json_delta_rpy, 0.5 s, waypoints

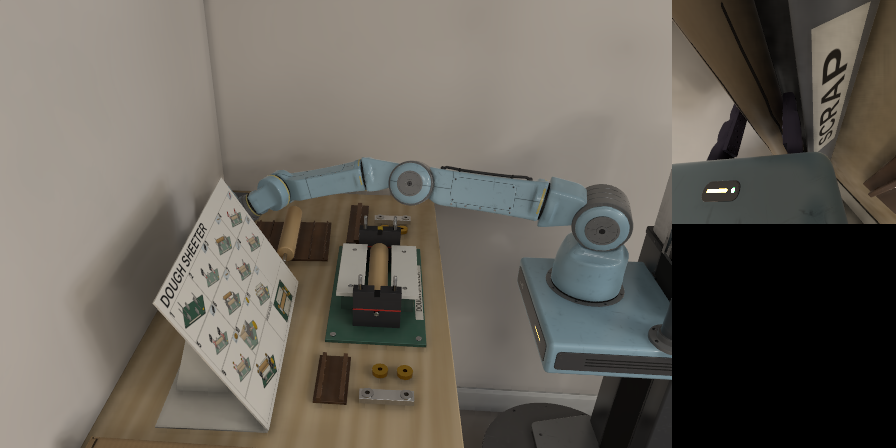R 937 -124 37, 82 0 -57, -57 -1 -82, 41. Base. Camera 521 1126 783, 8 -86 -50, -100 -9 -1

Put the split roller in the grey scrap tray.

{"arm": {"position": {"x": -0.6, "y": -0.6, "z": -1.5}, "rotation": {"roll": 0.1, "pitch": -0.3, "yaw": 0.0}, "grip": 0.46}}
